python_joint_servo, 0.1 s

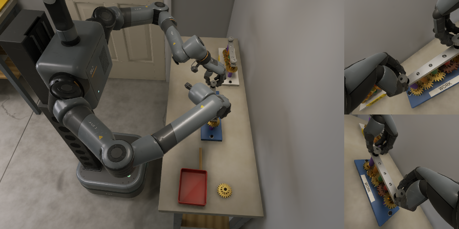R joints 70 58 -62 89 -99 56 -170, 613 -62 141, 0 0 -100, 81 59 0, 22, tips 17 27 123, 25 64 125, 6 66 125, -14 59 121. L joints 59 56 -58 117 43 -83 75, 602 108 139, 1 0 -100, -100 -7 -1, 21, tips 16 -27 123, 25 -65 125, 6 -65 125, -14 -58 121. Torso joints 637. Base. Camera 504 -674 981, -7 57 -82, 99 12 0
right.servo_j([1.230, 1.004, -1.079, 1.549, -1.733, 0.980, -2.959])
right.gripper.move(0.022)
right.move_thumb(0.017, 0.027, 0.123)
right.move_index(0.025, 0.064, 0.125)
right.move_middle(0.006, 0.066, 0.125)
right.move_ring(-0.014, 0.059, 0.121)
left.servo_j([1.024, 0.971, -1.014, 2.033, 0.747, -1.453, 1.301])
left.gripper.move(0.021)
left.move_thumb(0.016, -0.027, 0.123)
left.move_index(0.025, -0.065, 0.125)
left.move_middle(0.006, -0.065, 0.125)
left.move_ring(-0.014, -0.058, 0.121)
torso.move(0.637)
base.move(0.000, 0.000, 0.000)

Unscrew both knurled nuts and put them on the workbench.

right.gripper.move(0.006)
right.move_thumb(0.019, 0.042, 0.119)
right.move_index(0.024, 0.055, 0.122)
right.move_middle(0.006, 0.060, 0.122)
left.servo_j([1.025, 0.971, -1.013, 2.033, 0.748, -1.453, 1.299])
left.gripper.move(0.006)
left.move_thumb(0.020, -0.048, 0.116)
left.move_index(0.024, -0.051, 0.121)
left.move_middle(0.006, -0.058, 0.122)
left.move_ring(-0.014, -0.059, 0.121)
base.move(0.000, 0.000, -0.001)
